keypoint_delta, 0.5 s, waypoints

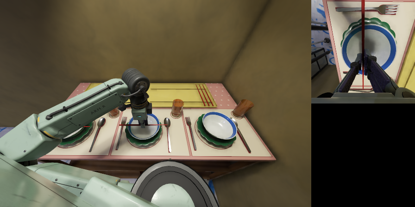R -61 438 271, 1 100 0, 0 0 100, 5. Base. Head 20 47. Camera 533, 0 73 68, 100 0 0

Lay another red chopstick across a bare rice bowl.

R499515499499499504499499495 B500500500 E499500
